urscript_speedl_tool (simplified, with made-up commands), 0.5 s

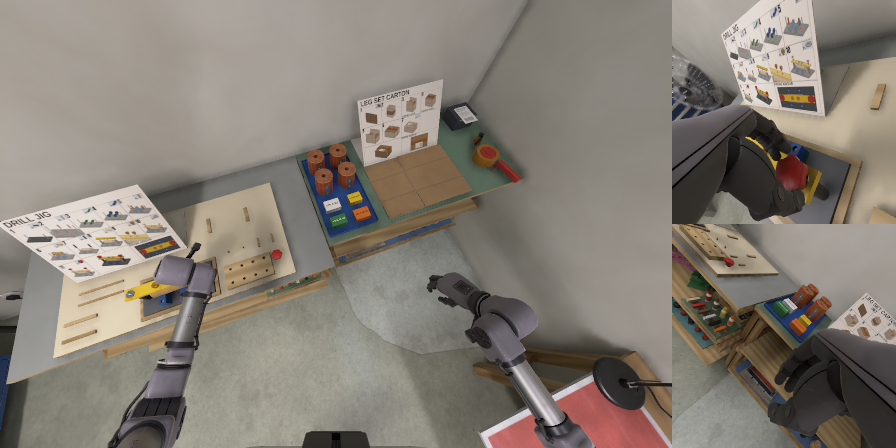R 320 740 90, 0 100 0, -57 0 82, 22, tips 15 29 124, 22 66 126, 5 65 125, -11 40 66, -27 38 60. L -512 774 170, 1 100 1, 97 0 -25, 45, tips 15 -17 124, 23 -77 126, 5 -77 125, -11 -40 66, -27 -38 59. Base. Head 0 66. Camera 928, 0 91 41, 100 0 0

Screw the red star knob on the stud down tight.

right: speedl(in_tool([0.000, 0.000, 0.000, 0.00, 0.00, 0.00]), a=5)
right: rq_move(198)
right: set_thumb([0.000, 0.000, 0.000])
right: set_index([0.000, 0.000, 0.000])
right: set_middle([0.000, 0.000, 0.000])
right: set_ring([0.000, 0.000, 0.000])
right: set_little([0.000, 0.000, 0.000])
left: speedl(in_tool([-0.003, 0.000, -0.001, 0.00, 0.00, -1.49]), a=5)
left: rq_move(147)
left: set_thumb([0.000, 0.000, 0.000])
left: set_index([-0.003, 0.012, 0.000])
left: set_middle([0.000, 0.010, 0.001])
left: set_ring([0.000, 0.000, 0.000])
left: set_little([0.000, 0.000, 0.000])
set_base([0.000, 0.000, 0.000])
set_head([0.00, 0.00])
